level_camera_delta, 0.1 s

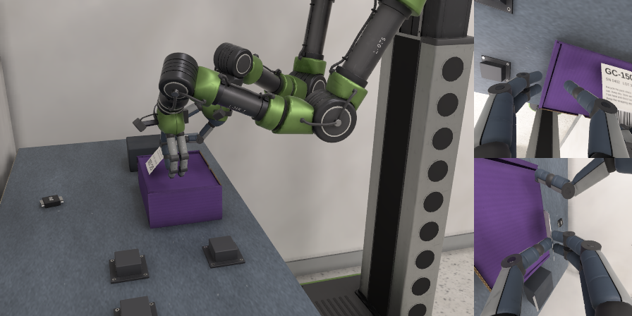R -150 413 1234, -80 56 -23, -54 -83 -15, 0, tips 0 -8 144, 12 5 146, -12 5 146. L -150 446 1109, 0 100 0, -44 0 90, 34, tips 0 26 146, 12 -25 147, -12 -25 147. Base. Camera 594, 0 36 93, 100 0 0

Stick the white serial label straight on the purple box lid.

R514525505500500500500t500504498i500495498m500496498 L482510542500500500500t500500500i500500500m500500500
